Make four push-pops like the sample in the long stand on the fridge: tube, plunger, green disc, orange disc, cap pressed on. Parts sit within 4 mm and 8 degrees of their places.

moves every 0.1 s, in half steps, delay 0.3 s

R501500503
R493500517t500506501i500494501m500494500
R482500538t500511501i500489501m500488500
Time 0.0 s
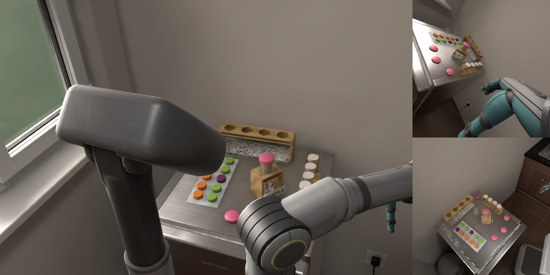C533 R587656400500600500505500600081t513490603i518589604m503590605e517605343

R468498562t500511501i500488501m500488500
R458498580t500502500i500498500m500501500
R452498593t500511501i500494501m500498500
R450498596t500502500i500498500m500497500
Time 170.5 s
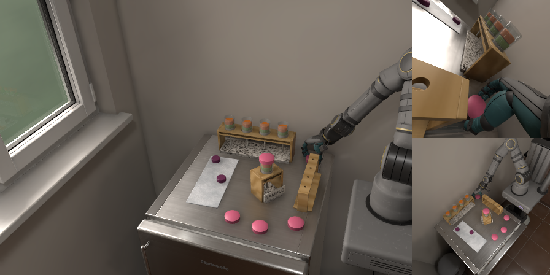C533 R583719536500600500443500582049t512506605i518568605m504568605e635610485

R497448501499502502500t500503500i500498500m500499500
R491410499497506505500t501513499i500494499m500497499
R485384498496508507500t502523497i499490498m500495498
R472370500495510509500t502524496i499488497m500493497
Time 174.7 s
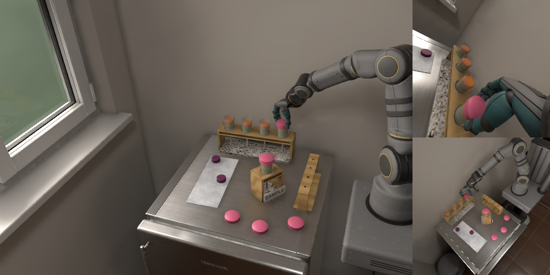C533 R555683547501600501456499590052t512504605i518569606m503570606e613600471

R404480427498468499500
R397492416497466501500
R401504409499466502500
R406510403499466502500
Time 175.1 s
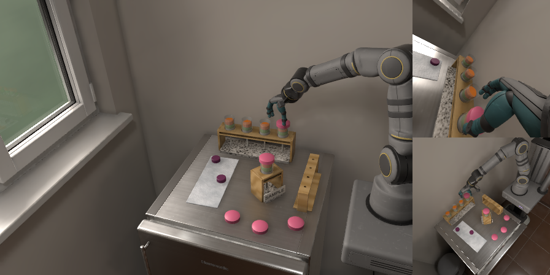C533 R546677540501600501445500584062t512502605i518576605m503576606e613599468

R411514399500466500500e484504504
R416518395500466500500
R422522391500468500500
R429526388497468501500
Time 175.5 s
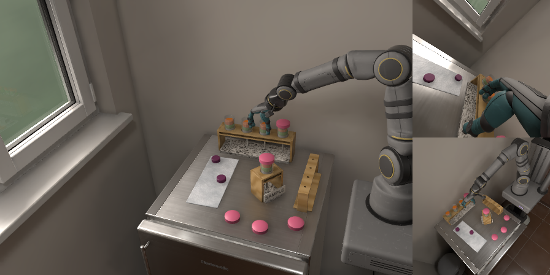C533 R529678523500600501430500571061t512502605i518576605m503576606e609600468

R434528387497468501500
R440534385497466501500
R445540384499466502500
R453546384500466500500
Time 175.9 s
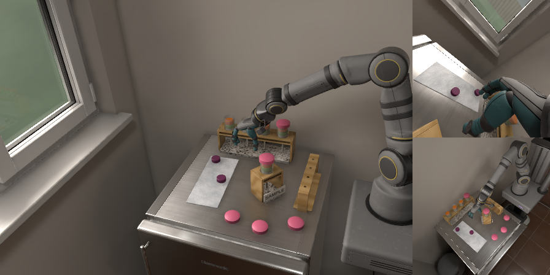C533 R516682504501600501417500556061t512502605i518576605m503576606e605601468

R460556386500466500500
R467566390500466500500
R476580400497464501500e448522502
R481590414497466501500e442526496
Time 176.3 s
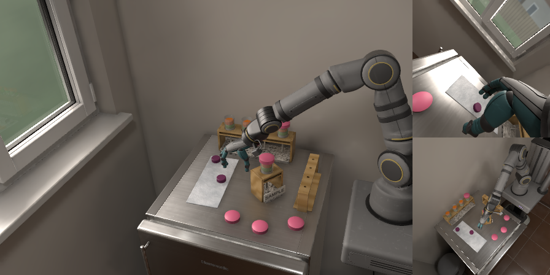C533 R507690484501600501408500538061t512502605i518576605m503576606e599602468

R491588441497470501500e443526490
R495578465499476502500e446522473
R499550486e464512474
R500524496500492500500e482506483
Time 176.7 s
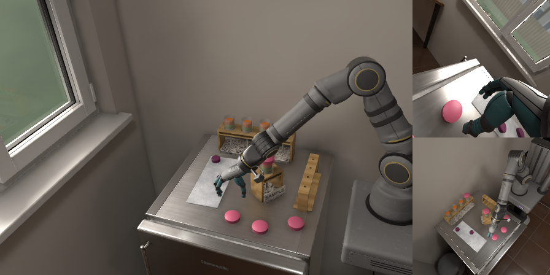C533 R503704469500600500402500519061t512502605i518576605m503576606e589607467

Re494502494
hold
hold
R502518501500502500500e482504457
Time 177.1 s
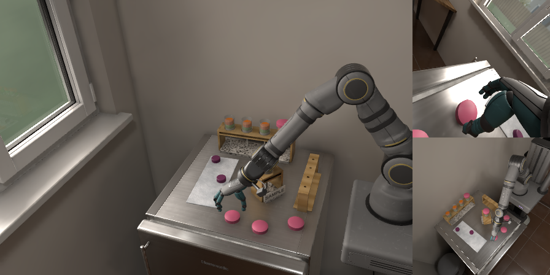C533 R503711467500600500401500512061t512502605i518576605m503576606e584608464

R502530501e466510424
R498536499e459516413
R496530502e466518436
R497528505e473518459
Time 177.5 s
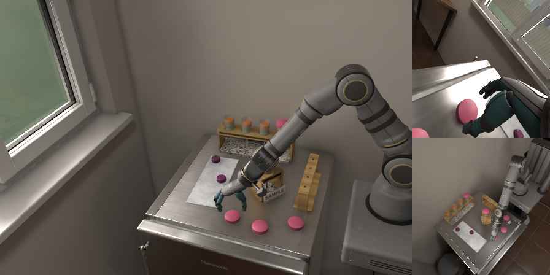C533 R503714467500600500401501513061t512502605i518576605m503576606e582609458

Re484514476
R499508502
hold
hold
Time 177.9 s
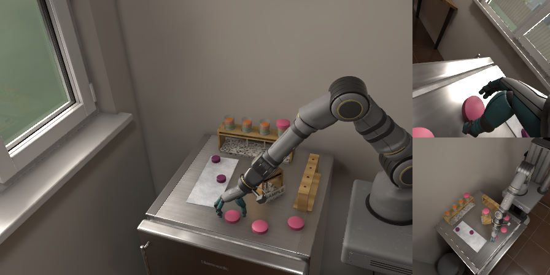C533 R503718467500600500401500513061t512502605i518576605m503576606e577612449

hold
hold
hold
R501500503
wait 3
Rt501503500i500497500m500497500
R500502500t501505500i500495500m500495500
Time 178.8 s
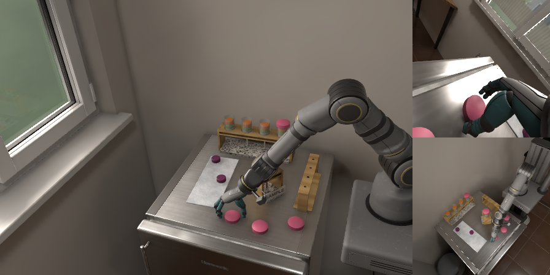C533 R503719467500600500401500513061t512502605i518576605m503576606e576612449

hold
Rt500505500i500495500m500495500
Rt500504500i500495500m500495500
Rt500504500i500495500m500495500
Rt500504500i500495500m500494500
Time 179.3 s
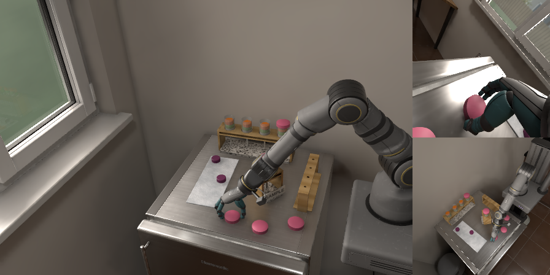C533 R503719467500600500401500513051t513507605i518571605m503571606e576612448

R501496503t500499500i499500500m500494500
R501478503500504500500t500504500i500498500m500499499
R500458507499508502500t500514499i500493499m500497499
R499446518499514502500t501523496i500487498m501495498e545470569
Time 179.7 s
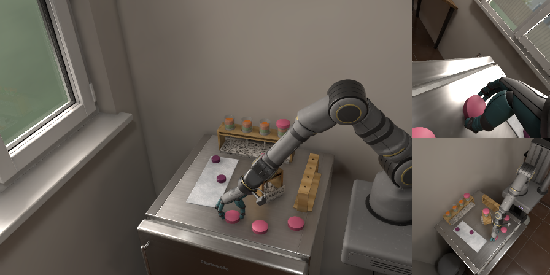C533 R503719467500600500401500513046t513508605i518567605m503566606e576612448

R497442533498520503500t501523496i499486498m501493498e550476592
R497442545498522503500t501523495i499485497m501490498e550482588
R500438556498526503500i499484497
R504436572496532502500m500490498
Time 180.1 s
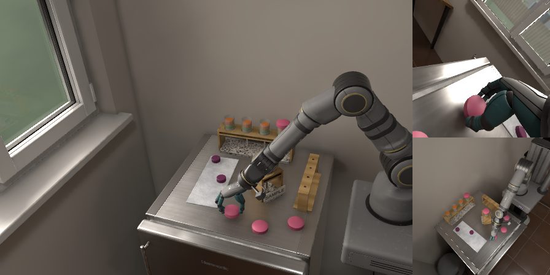C533 R503712469500600499402500520042t513511604i518566605m503567605e582608458

R511432592496540502500
R516434610495542504500
R522438615495544504500
R528444618495544504500
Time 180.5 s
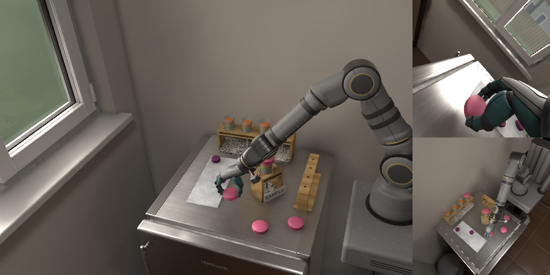C533 R503701481497600498407498538042t513511604i518565605m503566605e591606467

R532448619495544504500
R539452618495542504500
R546454618496542502500
R552458617496542502500
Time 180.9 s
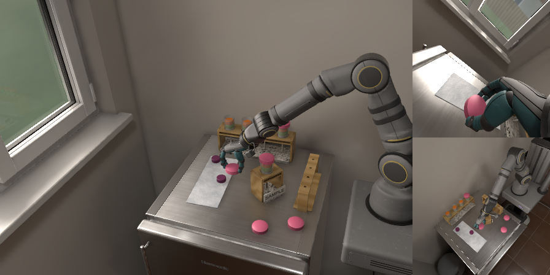C533 R508691501494600496420497560042t513511604i518565605m503566605e597604469

R557460615496544502500
R561462613495544504500
R566464609497544505500e521498512
R572466606497546505500
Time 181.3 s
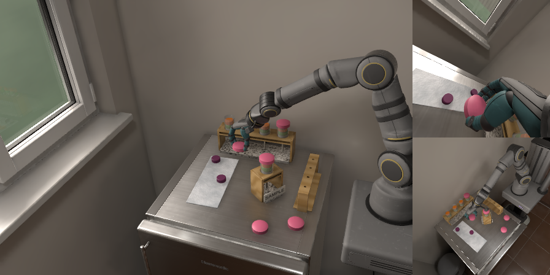C533 R516683521491599496438498578042t513511604i518565605m503566605e601603471

R577472601498546503500
R579476598496546502500
R575486586496542502500
R566500569496536502500
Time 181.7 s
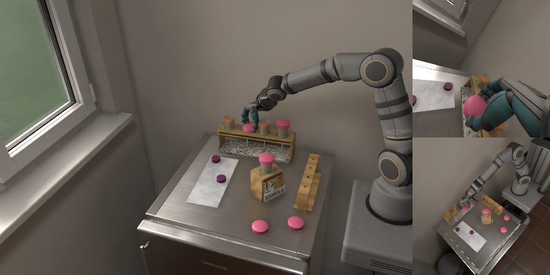C533 R528677539487599496461498592042t513511604i518565605m503566605e604603473

R550512548499528502500
R528512528499516502500
R510506511500508500500
hold
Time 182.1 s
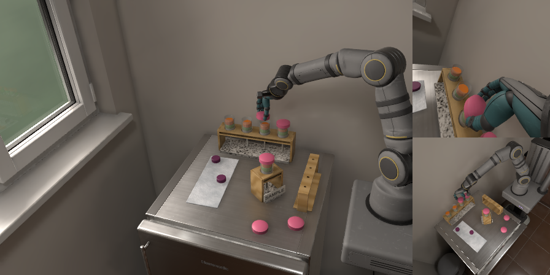C533 R540676552484599497483500599042t513511604i518565605m503566605e606603475

hold
hold
hold
hold
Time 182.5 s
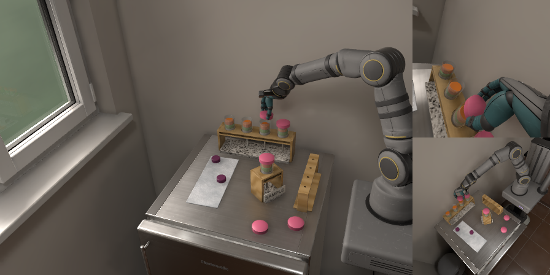C533 R541677553484599498487500599042t513511604i518565605m503566605e605603475

R497500501
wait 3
R497520501
R496536502
R494538503
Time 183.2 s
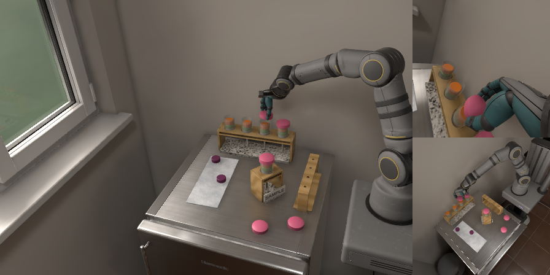C533 R541677553484599498487500599042t513511604i518565605m503566605e605603475

R491522504501500498500
R493510500502500489500
R494506499504500481500
R496506500504500477500
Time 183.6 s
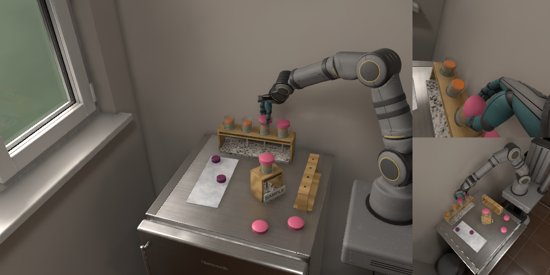C533 R540682554484599498487500599042t513511604i518565605m503566605e603605477

R496506500503500476500
R496504500501500482500
hold
hold
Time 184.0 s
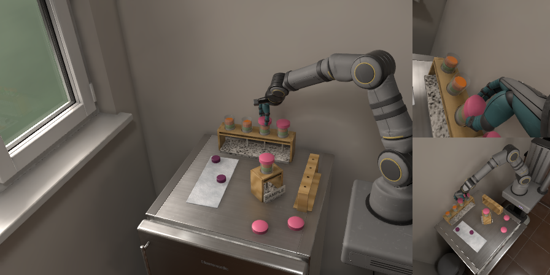C533 R540684553496600500487500599042t513511604i518565605m503566605e600606478

hold
Rt501517497i499489498m501493498
R500502500t500506500i500496500m500498500
Rt500499500i500501500m500501500
Rt500499500i500501500
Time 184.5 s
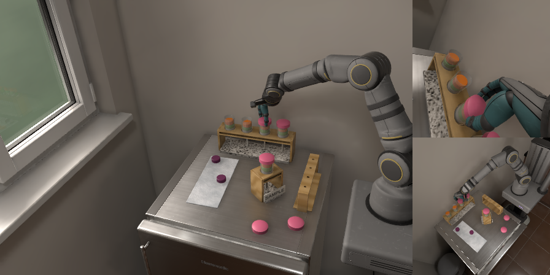C533 R540684553500600500487500599042t513511604i518565605m503566605e599607478

Rt500499500i500502500m500502500
R500498500t500498500i500502500m500502500
R498478499500498500500t500495500i500506500m500506500
R493454489500496500500t500493500i500508500m500508500
R474446457500492500500t500495500
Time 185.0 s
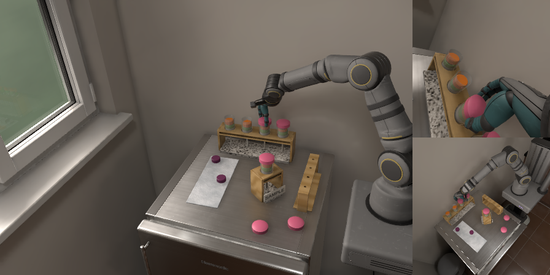C533 R540684553500600500487500599047t513508604i518568605m503568606e599607478

R455454420500488500500
R442474389500486500500m501501500e507480457
R441490377500484500500
R444504371500484500500
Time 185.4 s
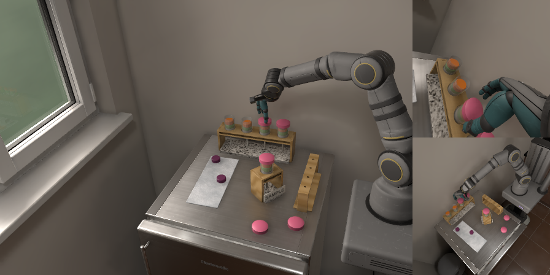C533 R536677547500600500483500598061t513502604i518576605m503576606e600604474

R447510369500486500500
R454516366498486499500
R461520365498486499500
R470524366498486499500
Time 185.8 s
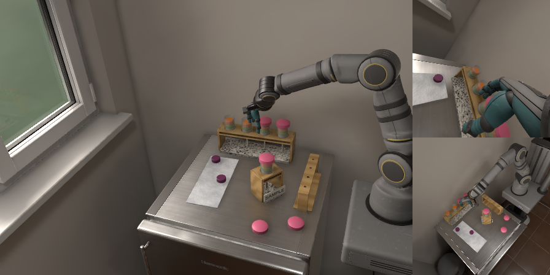C533 R526676526500600501474499597061t513502604i518576605m504576606e601602467

R475528365500486500500
R484532365500488500500
R490536364499488502500
R499542367497488501500
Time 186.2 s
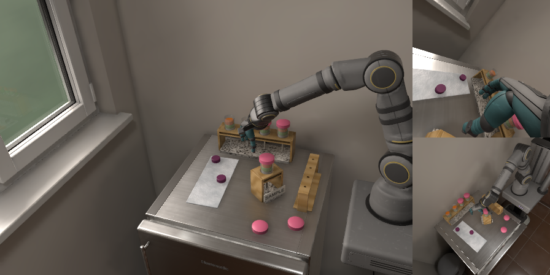C533 R520680502500600501466500594061t513502604i518576605m504576606e600600460

R506546369498486499500
R514556374498486499500
R520566379500486500500
R524580393500486500500e465512496
